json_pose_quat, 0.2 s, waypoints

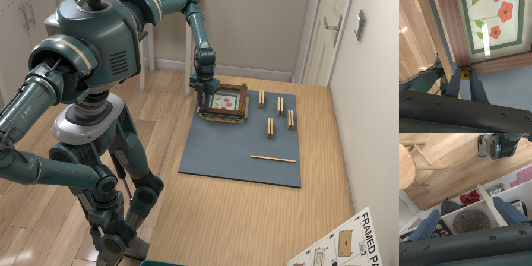R 222 -353 16, 0 -1 -100, 1 100 -1, 110. L 280 299 70, 0 0 -100, 97 -24 0, 20. Base. Camera 702 -1020 1003, -25 75 -61, 94 34 4
{"right": {"position": [0.222, -0.353, 0.016], "rotation": [0.000, 0.004, 1.000, -0.004], "gripper": 0.110}, "left": {"position": [0.280, 0.299, 0.070], "rotation": [0.001, 0.789, 0.615, -0.001], "gripper": 0.020}, "base": [0.000, 0.000, 0.000]}

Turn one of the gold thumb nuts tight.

{"right": {"rotation": [0.000, 0.000, 1.000, 0.000]}, "left": {"position": [0.281, 0.299, 0.070], "rotation": [0.000, 0.910, 0.414, -0.001], "gripper": 0.010}}
